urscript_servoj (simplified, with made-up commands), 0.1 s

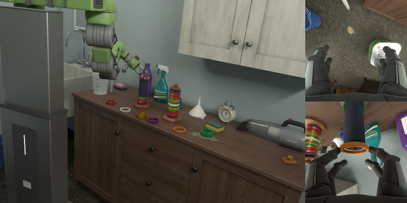R joints -21 32 21 59 96 113 116, 705 -153 224, 46 -61 -65, 79 61 -1, 66, tips 18 -44 147, 18 37 147, -18 32 146, -18 -32 146. L joints 45 -14 54 68 52 -137 97, 364 478 59, 0 0 -100, 0 -100 0, 126, tips 18 74 147, 18 -74 147, -18 -74 147, -18 74 147. Torso joints 737. Base. Camera -987 -876 646, 89 34 -31, 39 -92 9
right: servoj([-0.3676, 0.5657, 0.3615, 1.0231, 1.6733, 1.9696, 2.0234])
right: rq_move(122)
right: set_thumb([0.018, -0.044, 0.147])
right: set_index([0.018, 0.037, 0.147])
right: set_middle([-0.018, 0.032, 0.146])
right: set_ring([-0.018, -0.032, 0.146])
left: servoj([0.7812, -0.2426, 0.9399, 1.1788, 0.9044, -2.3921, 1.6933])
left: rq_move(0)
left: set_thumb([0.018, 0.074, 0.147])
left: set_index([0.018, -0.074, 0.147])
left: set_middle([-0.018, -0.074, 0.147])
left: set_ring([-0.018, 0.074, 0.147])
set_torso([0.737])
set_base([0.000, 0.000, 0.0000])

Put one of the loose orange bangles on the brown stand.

right: servoj([-0.3688, 0.5584, 0.3125, 1.0117, 1.7085, 1.9037, 2.1068])
right: rq_move(153)
right: set_thumb([0.018, -0.041, 0.147])
right: set_index([0.018, 0.032, 0.146])
